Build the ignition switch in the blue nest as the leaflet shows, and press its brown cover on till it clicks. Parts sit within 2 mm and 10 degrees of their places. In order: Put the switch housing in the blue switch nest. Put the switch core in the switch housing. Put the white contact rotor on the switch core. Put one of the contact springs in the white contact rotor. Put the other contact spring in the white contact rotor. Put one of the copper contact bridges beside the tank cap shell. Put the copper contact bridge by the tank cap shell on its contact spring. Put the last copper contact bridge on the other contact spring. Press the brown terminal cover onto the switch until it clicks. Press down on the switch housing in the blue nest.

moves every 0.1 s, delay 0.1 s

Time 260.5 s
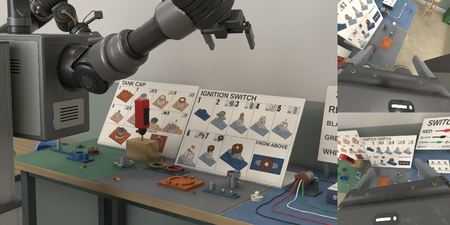C509 R548516632535566566590496457110e518487527 L458532659568568471457504410110e384490734

hold
B500500498
B500500491
B500500481
B500500472
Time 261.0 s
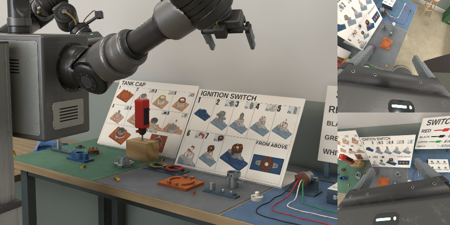C509 R548516630536566566589496455110e518487526 L458532659567568470456504410110e385490734

R500500498 B500500463
R500500498 B500500454
R500500498 L500500499 B500500447
L500500499 B500500440
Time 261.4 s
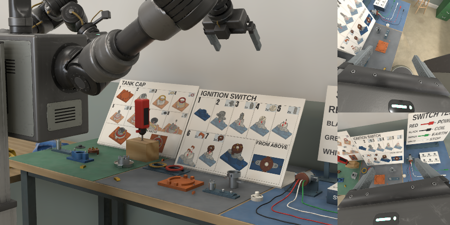C509 R550516611543567561584496445110e509487513 L464533651563568463446504416110e398490734

B500500433
B500500428
B500500423
R499499499 B500500419
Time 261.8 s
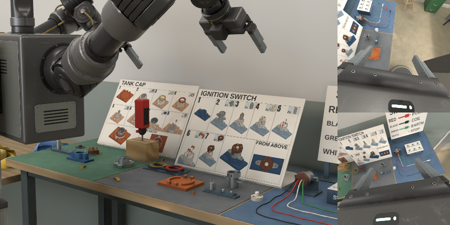C509 R548516580554567551571496430110e489488493 L472533635555568451430504428110e423490730

B500500417
B500500416
B500500416
R500500500 B500500416
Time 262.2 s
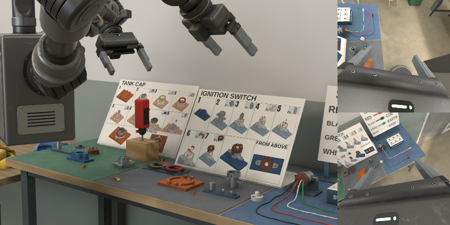C509 R537516543565566537552496415110e459488473 L476533615541568439415504448110e451490719

B500500419
B500500420
B500500425
B500500429
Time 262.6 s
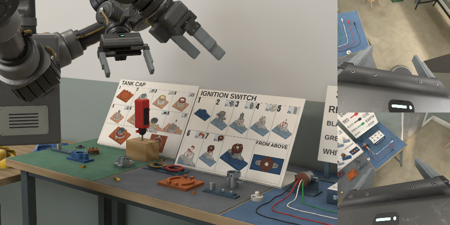C509 R518516510572566521531496405110e425488461 L476533595525568431405504469110e477490702

B500500436
R500500502 B500500442
B500500450
B500500458
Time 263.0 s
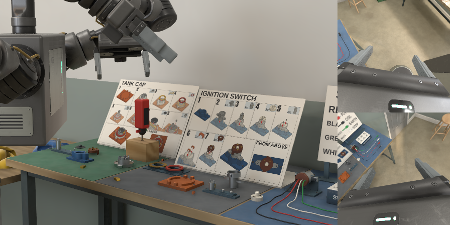C509 R498516489574566507512496401110e396488457 L472533580512568428401504487110e494490684

R501499501 B500500466
R501499501 B500500475
B500500484
R501500502 L501500502
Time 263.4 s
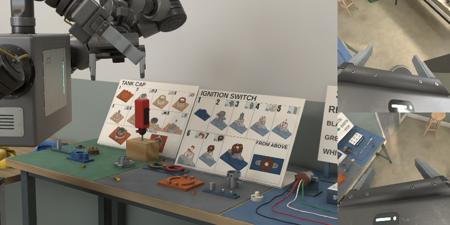C509 R487516480575566500503496400110e381488458 L470533572506568427400504496110e501490673

B494500499
B483500501
B470500501
B459500500
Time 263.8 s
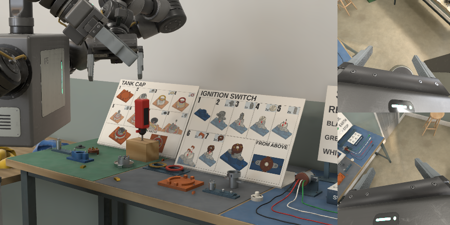C509 R484517480574567500503496400110e376487458 L467533573505568427400504497110e499490672

B449500500
B442500500
B436500500
B434500500
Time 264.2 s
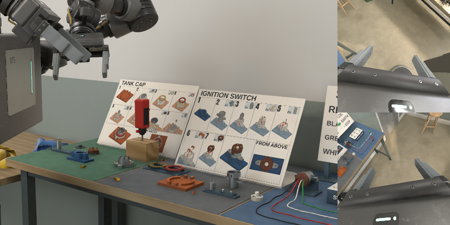C509 R460516482575566499503496400110e356487460 L443532574505568427400504497110e479490674

B433500500
L498499500 B436500500
B440500500
B448500500
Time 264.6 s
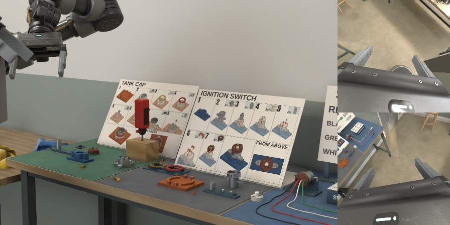C509 R435516484575566499503496400110e329487462 L419532577505568427400504497110e452490676

B457500500
B469500500
B481500500
B493500501
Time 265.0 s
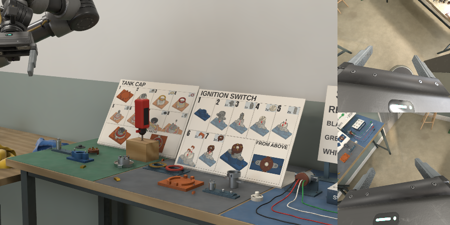C509 R415516486575566499503496400110e310488464 L398532578506568427400505497110e433490678

B499500507
R504501500 B501500517
B501500529
R500498502 B500500540
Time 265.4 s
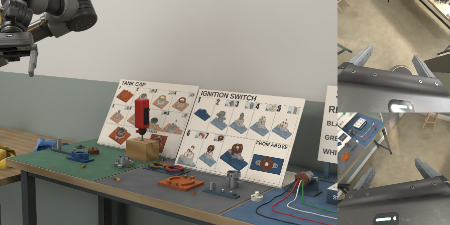C509 R420517488575567502506497400110e311488464 L400533580507568427400504494110e430490680

B500500549
R500500502 L500500502 B500500558
B500500565
R502501501 B500500572
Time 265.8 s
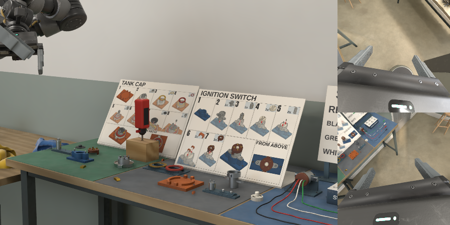C509 R434516502574566511518496402110e332487464 L403532591517568428402504481110e420490694

B500500576
B500500580
R499499501 B500500583
B500500582
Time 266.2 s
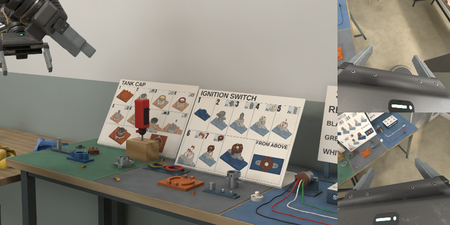C509 R459516534569566529542496409110e365487470 L406533612534568435410504457110e399490714

B500500582
B500500579
B500500574
B500500567
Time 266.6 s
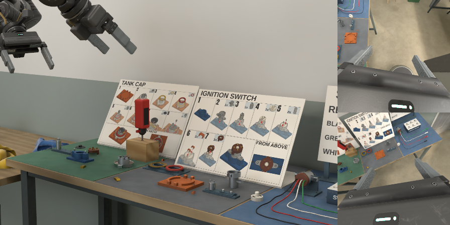C509 R473516569560567545562496422110e397487484 L404533632548568444422504437110e373490730

B500500560
R499500499 B500500552
R499500498 B500500543
B500500532
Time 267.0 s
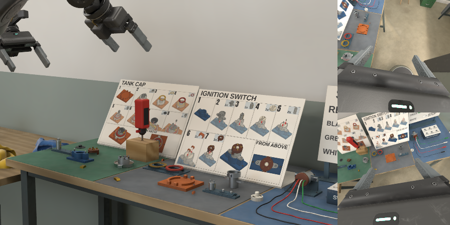C509 R478516595551567554575496434110e419487500 L399533646557568454434504425110e351490737

B500500521
R500500498 B500500511
hold
L500500499
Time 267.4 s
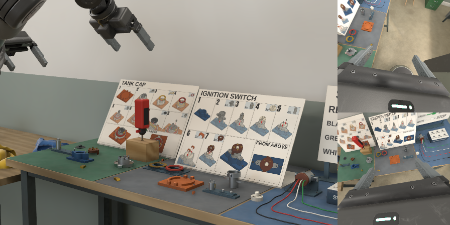C509 R479516603548567557578496438110e426487507 L397533650559568457438504422110e342490739

hold
hold
hold
hold
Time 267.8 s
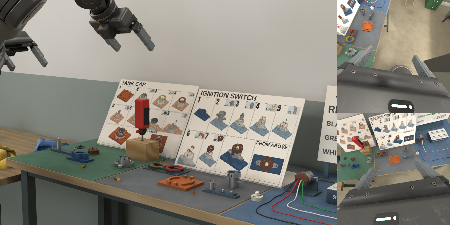C509 R479516603548566557578496438110e426487507 L397533650559568457438504422110e342490739

R504500500501500500500
R513500500504500500500
R525501500507500500500
R538505500510500501500
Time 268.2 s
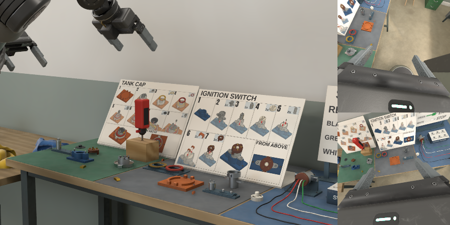C509 R482516603548565559578498438110e428489507 L397532650559568457438504422110e342490739

R550511500511501501500
R559520501511502501500
R565530503510503500500e532550511
R567542508508503500500e536555519
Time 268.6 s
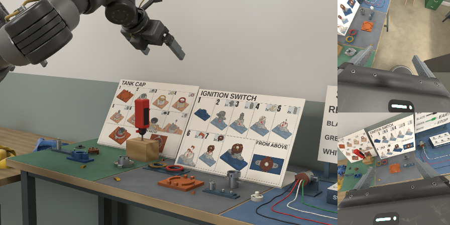C509 R499520603548557567578508437110e437504507 L397533650559568457438504422110e342490739

R565553515506503501500e538554527
R561562523502502501500e537554533
R554566528499501501500e534548539
R543566530496501500500e528538539
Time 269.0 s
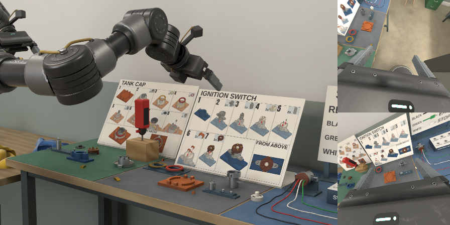C509 R527543609549552570576514436110e452526517 L397532650559568457438504422110e342490739

R532560531495500499500e523530537
R522550528494500499500e518525534
R515538523494499499500e514518529
R509525516e509509519
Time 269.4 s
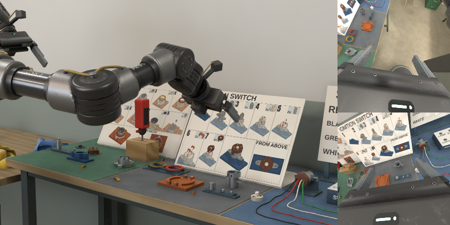C509 R539565621548557567576510436110e462539532 L397533650559568457438504422110e342490739

R504512508498500499500e504505509
Re501503503
hold
hold
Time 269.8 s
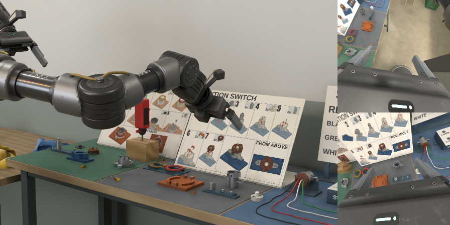C509 R541570624548559565577508436110e464542537 L397532650559568457438504422110e342490739

hold
hold
hold
hold
R500499500
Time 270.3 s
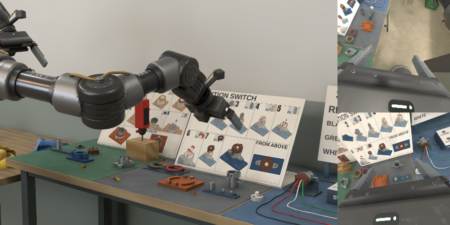C509 R541570624548559565577508436110e464542537 L397533650559568457438504422110e342490739

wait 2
R500502501500500500460 L500500502500500500460
R501514505499499500460 L498503514500500500460
R502529509497499500460 L496507529500500500460
R503544514496499500460 L494513544499500500460
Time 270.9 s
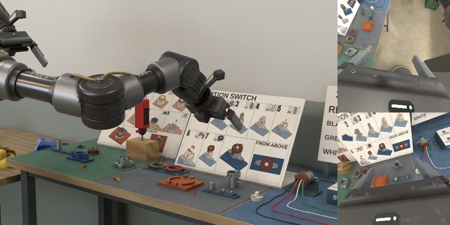C509 R541572624548559565577507437106e464543538 L397533651559568457438504422108e341491740

R504551518495499499472 L494517552499500500460
R505556519495498499500 L493520556499500500460
R505554517495498499500 L493521555499500500460
R504543512497499499500 L493521554499500500466
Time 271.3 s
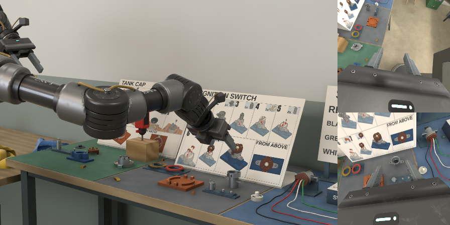C509 R543591631547563562578503438064e465551545 L395539670560567456438504422050e327505754

R502530508498499499500 L493522553
R501515504 L493522553499500500500
L493523553
L493524554
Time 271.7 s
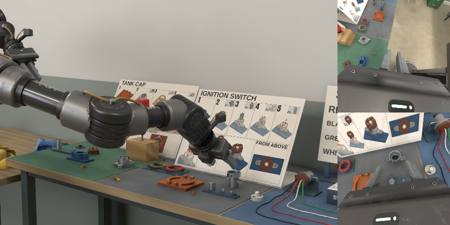C509 R544605634546564561579500439064e466557551 L392548691560566455438503422016e308519763

L493524553500500500500
L493524552499500500500e464516503
L494524551
L494524552499500500500
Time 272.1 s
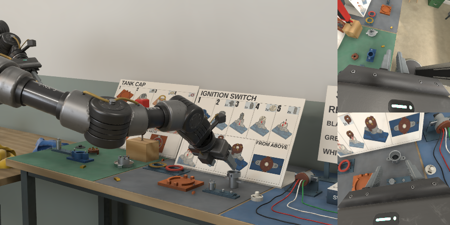C509 R544605634547564561579500439064e466557551 L389557713559566454438502422016e293529766

L494525553
L494526553499500499500
L494526551
L494525552
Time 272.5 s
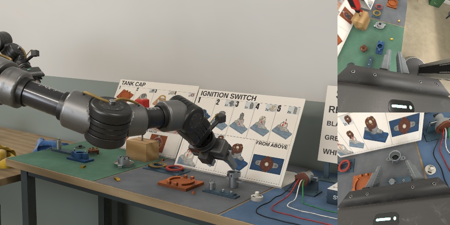C509 R544604634547564561579500439064e466557551 L387567733560565453437501422016e284533766

L494525551500500500500
L494525552
L495525551499500500500
L496521544
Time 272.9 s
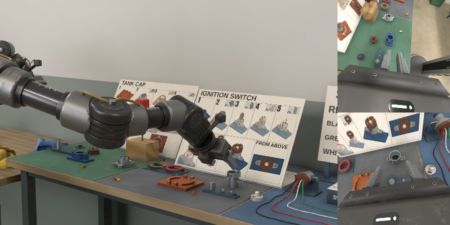C509 R544604634547564561579500439064e466557551 L384577754560565452437501422016e284535765

L496517534
L498510521
L499505511
L500502503
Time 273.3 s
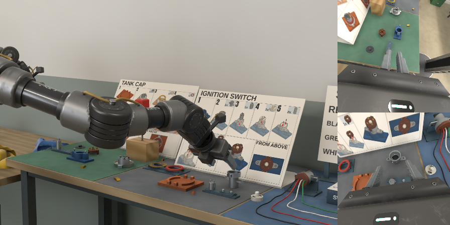C509 R544605635547564561579500439064e466557551 L383584769560564452437500422016e289535766

hold
L500500500
hold
hold
R507501508
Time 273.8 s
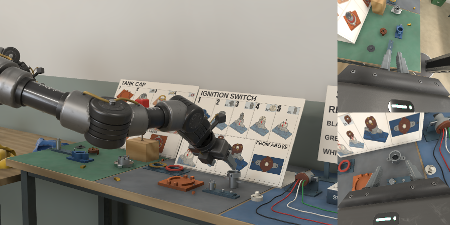C509 R544605635547564561579500439064e466557551 L383585770560564452437500422016e290534766

R515502516
R521504524
R522507525499500500500
R517510520
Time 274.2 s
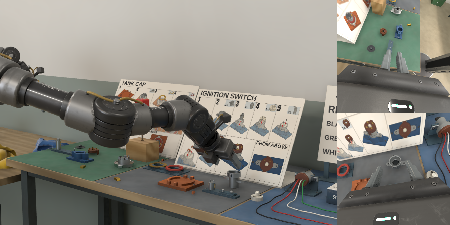C509 R549605639546564561579500439064e468557559 L383585770560564452437500422016e290534766

R511511511
R505511504
R502510501
R500510500
